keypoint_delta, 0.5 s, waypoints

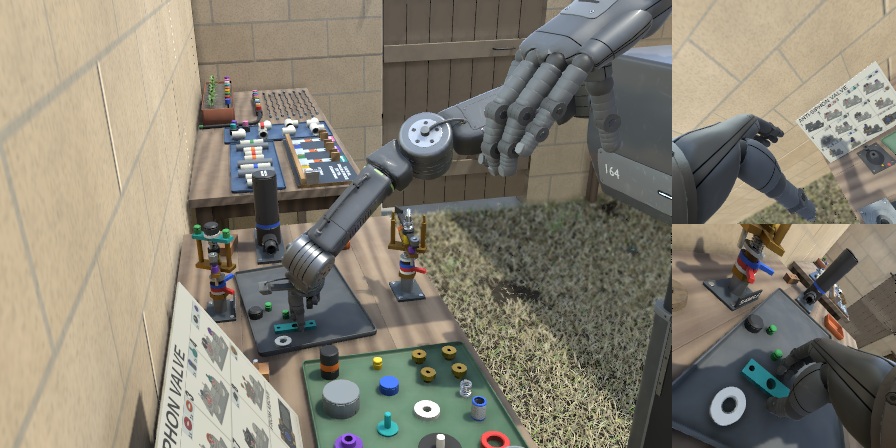R -89 650 1011, 0 100 0, -19 0 98, 29, tips 12 18 105, 20 60 106, 5 60 106, -8 34 55, -18 33 50. L 154 133 428, 0 100 0, 96 0 29, 81, tips 13 10 103, 18 -89 104, 3 -90 105, -11 -90 102, -24 -88 86. Base. Camera 1522, -1 40 91, 100 3 0

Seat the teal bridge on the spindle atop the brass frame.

R501506500497501507499501493t500506500i500494500m500495500r500500500l500500500 L501500500 B500500500
